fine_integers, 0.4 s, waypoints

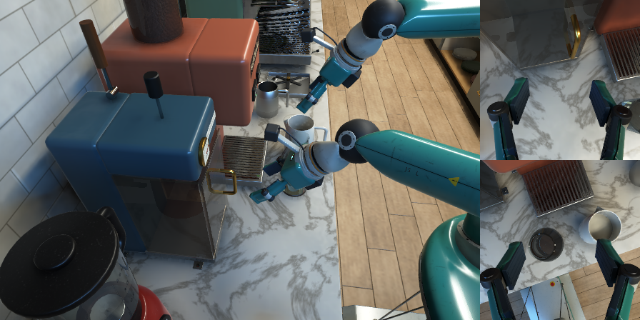R 543 -298 1194, 48 -16 -86, -31 -95 0, 80. L 630 -83 1117, 67 -16 -72, -24 -97 0, 70. Camera 589 367 1639, 14 -69 -71, -99 -15 -4
54313,-29788,119404,29183,-4633,7943,8026,62958,-8289,111713,28167,-3435,11325,7024

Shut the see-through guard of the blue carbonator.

done
